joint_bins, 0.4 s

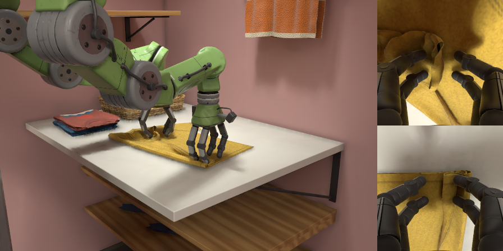R joints -14 -11 52 57 138 121 -32, 484 -95 823, 0 0 -100, -100 -9 0, 40, tips 19 -28 146, 18 28 147, -18 28 146, -18 -28 147. L joints -3 -2 42 59 137 124 -69, 518 173 825, 0 0 -100, 88 -48 0, 40, tips 18 28 147, 18 -28 146, -18 -27 147, -18 28 146. Torso joints 750. Base. Camera -242 -797 1193, 66 70 -27, 73 -68 -1

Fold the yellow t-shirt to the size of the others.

128 131 126 126 129 127 129 80 128 128 128 128 128 128 128 128 128 128 128 128 127 131 126 126 128 127 129 81 128 128 128 128 128 128 128 128 128 128 128 128 128 128 128 128
